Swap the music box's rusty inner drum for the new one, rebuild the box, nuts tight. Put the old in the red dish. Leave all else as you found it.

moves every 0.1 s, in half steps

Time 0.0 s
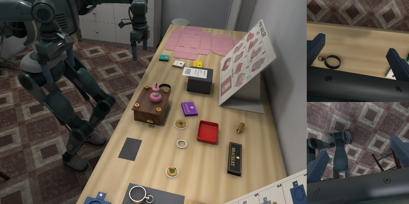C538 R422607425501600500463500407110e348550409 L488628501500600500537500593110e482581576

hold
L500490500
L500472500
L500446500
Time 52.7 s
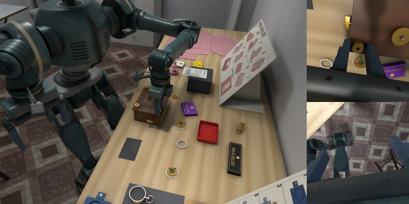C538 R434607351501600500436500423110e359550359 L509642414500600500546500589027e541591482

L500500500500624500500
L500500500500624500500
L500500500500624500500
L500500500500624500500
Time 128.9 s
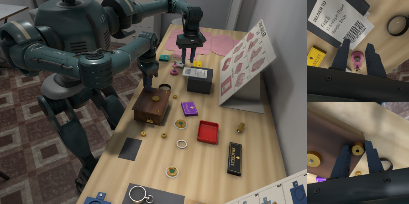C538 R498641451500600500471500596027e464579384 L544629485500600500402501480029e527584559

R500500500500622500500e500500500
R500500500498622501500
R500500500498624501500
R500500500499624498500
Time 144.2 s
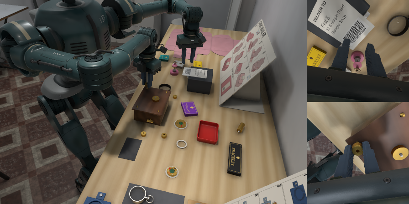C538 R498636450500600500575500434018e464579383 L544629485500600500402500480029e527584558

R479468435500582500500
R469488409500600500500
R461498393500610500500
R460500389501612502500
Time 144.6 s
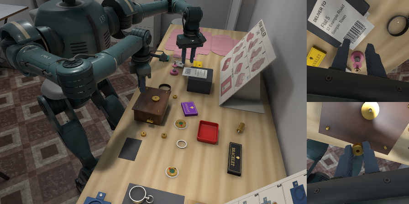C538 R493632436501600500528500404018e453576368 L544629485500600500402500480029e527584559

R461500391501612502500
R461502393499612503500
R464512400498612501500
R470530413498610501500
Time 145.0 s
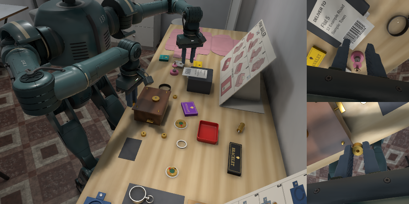C538 R484633411500600500441500419018e435576353 L544629485500600500402500480029e527584559

R480562444500610500500
R489590472500608500500
R497594490500594500500e497544499 Le500498500
R501584497500574500500
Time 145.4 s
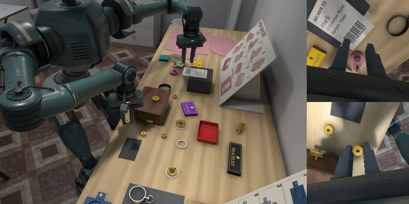C538 R481649403500600500402500481018e429584349 L544629485500600500402500480029e527584559

R501562502500542500500
R499544503
R500522500
hold
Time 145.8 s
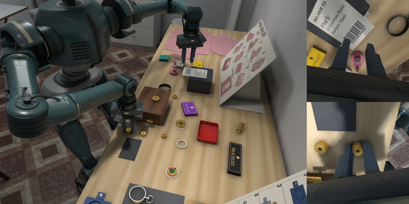C538 R481659403500600500400500499018e429589350 L544629485501600500402501480029e527583559

R502502499500500500500
hold
R500500500
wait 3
R500500500500500500510
hold
hold
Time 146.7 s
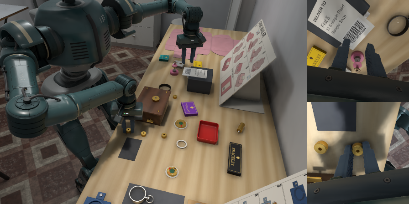C538 R481659403500600500400500500018e429589350 L544629485500600500402501480029e527583559

hold
hold
hold
hold
R500490500
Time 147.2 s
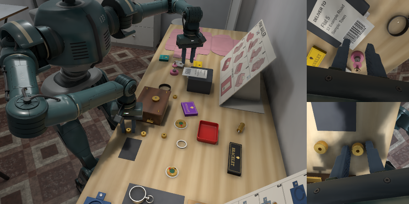C538 R481659403500600500400500500028e429589350 L544629485500600500402501480029e527583559

R500476500500500500516
R502452499500502500500
R502430499500506500500
R503414501500510500500
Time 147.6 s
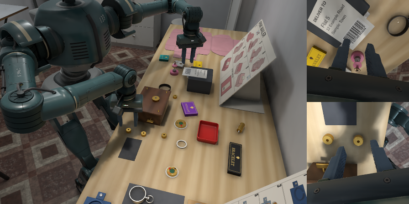C538 R481650403500600500400500502044e429585350 L544629485500600500402501480029e527583559

R504408505500512500500
R517422522500512500500
R536444541498512501500
R555470560498512501500
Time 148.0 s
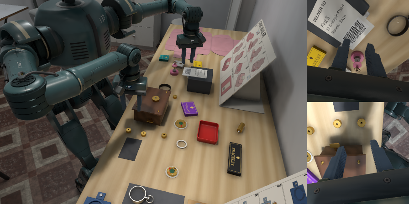C538 R486633409500600500401500511044e433577352 L544629485501600500402501480029e527583559

R567488571500514500500
R571500576502514499500
R569502577500512500500e577496570
R563504572500512500500e566494569
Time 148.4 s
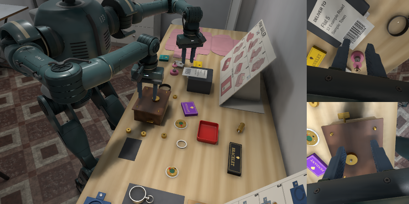C538 R501632424499600500402499521044e450576365 L544629485501600500402501480029e527583558

R556506562499512498500
R538514540501512497500
R521520519501510497500
R506518506500506500500
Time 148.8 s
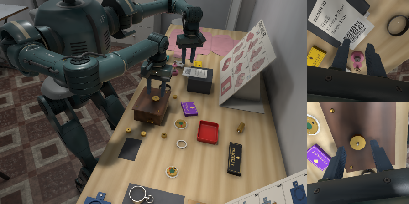C538 R507635432500600500404500528044e458576375 L544629485500600500402501480029e527584558

hold
hold
hold
R499512498
R499524498
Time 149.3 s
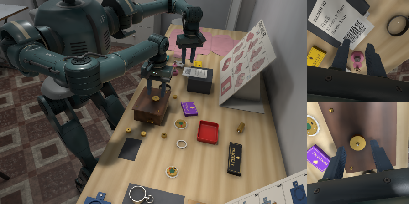C538 R507636432500600500404500529044e458577375 L544629485500600500402501480029e527584559

R499528498
R499524498
R499516498
hold
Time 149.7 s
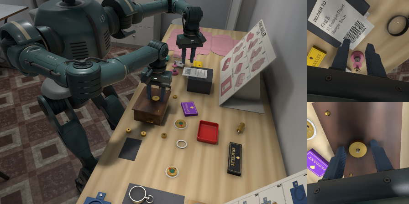C538 R507641432500600500404500529044e459580375 L544629485500600500402501480029e527584559

hold
R500500500500500500460
R500500500500500500460
R500500500500500500460
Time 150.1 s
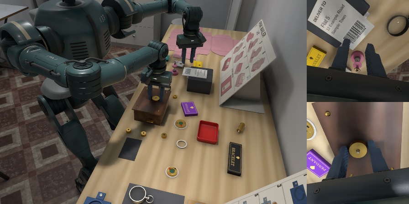C538 R507642432500600500404500529036e458580375 L544629485500600500402501480029e527584559

hold
hold
hold
R500496500
R500486500
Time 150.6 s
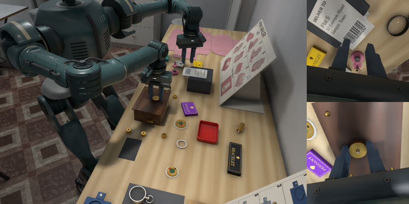C538 R507641432500600500404500529029e458580375 L544629485500600500402501480029e527584559

R500472500
R500466500
R500470500
R500482500
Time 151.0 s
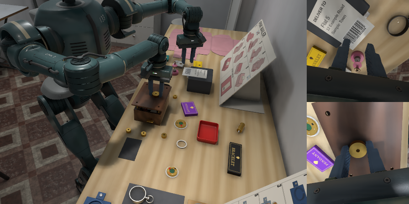C538 R507636432500600500404500529029e458577375 L544629485500600500402501480029e527584559

hold
hold
hold
R497486497 L492500488500504500500
R489474491 L480502471500510500500
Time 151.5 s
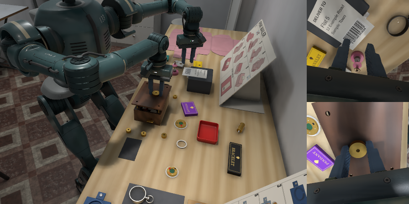C538 R507634431500600500404500529029e458576375 L544629485500600500402500481029e527584558

R467474471 L462504447500514500500
R447484452 L449506428500518500500
R431492436 L441506416500518500500
R425496430 L440506412500518500500
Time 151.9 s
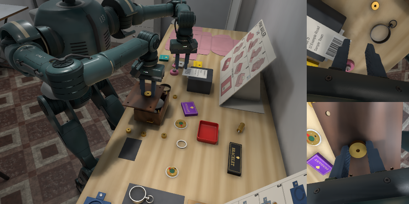C538 R497630423500600500404500529029e449574365 L534630471501600500400501493029e536586546

R422498428 L438506413500518500500e545510399
R422498428 L439506415500520500500
R420498429 L441506414500520500500
R420498429 L441506414501518502500
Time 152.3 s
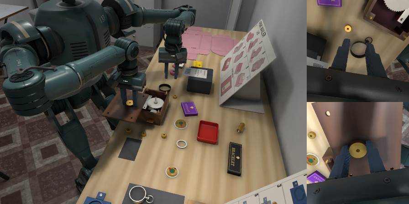C538 R481630408501600500404501529029e431574351 L521631453501600500400501507029e544589524

R420498429 L440506412501518502500
R422498428 L441508416498518501500
R422496428e384502472 L449518428498518501500
R423496430e381502482 L461530443500518500500
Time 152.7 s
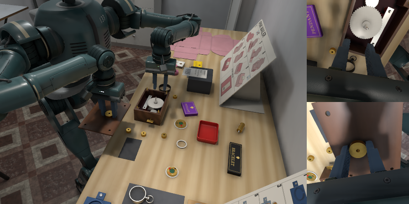C538 R465629392500600500404500529029e408576343 L509633436500600500402500520029e545591501

R429498435e386506491 L476532466500516500500
R435500443e397506500 L489530487498512501500
R453498458 L499516498498506501500
R471498474
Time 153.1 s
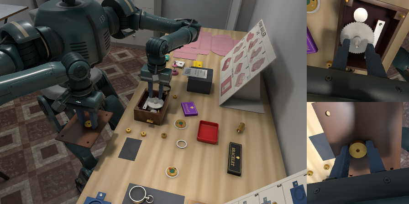C538 R451629381500600500404500529029e386577343 L506639431500600500404500528029e544594496

R487498487 L502500499
R496500495
hold
hold
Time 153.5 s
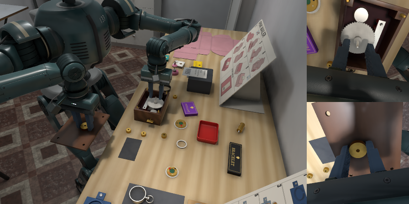C538 R450629379500600500404500529029e384577343 L506639431500600500404500528029e544594496

L500514500
L501530502
L501536502
L501530502
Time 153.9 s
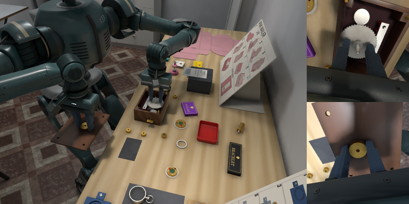C538 R450629379500600500404500529029e384577343 L506644431500600500404500528029e544596496

L501518502
hold
L500500500
L500500500500500500471
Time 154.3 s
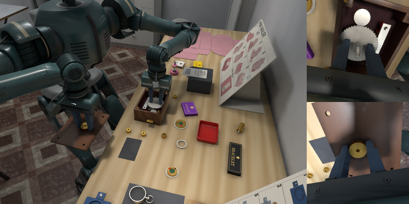C538 R450629379500600500404500529029e384577343 L506646432500600500404500528029e544598497

hold
hold
hold
L500498500
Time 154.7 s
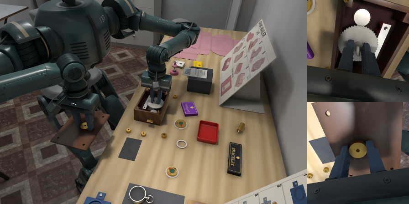C538 R450629379500600500404500529029e384577343 L506646432500600500404500528015e544598497

L500486500
L500470500
L500456500
L502450499
